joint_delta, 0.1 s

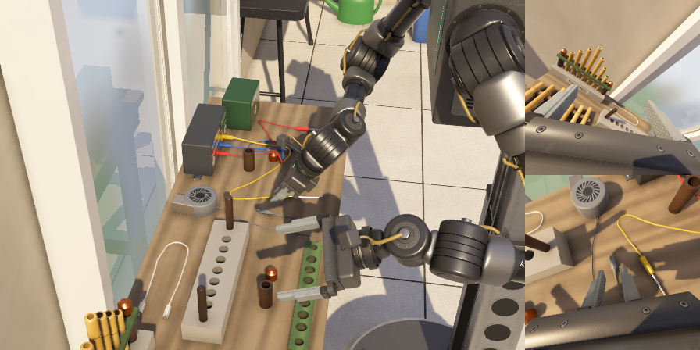R joints 30 12 -90 90 24 -83 -106, 441 -34 66, 54 -8 -84, -16 -99 0, 25. L joints -38 27 46 138 -39 -23 -100, 370 477 354, 94 1 -34, 14 -92 35, 110. Torso joints 945. Base. Camera 288 1345 1221, 11 -78 -62, -99 -14 0

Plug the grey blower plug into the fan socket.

R471484539434504559464500 L500500500500500499500500 B500500500
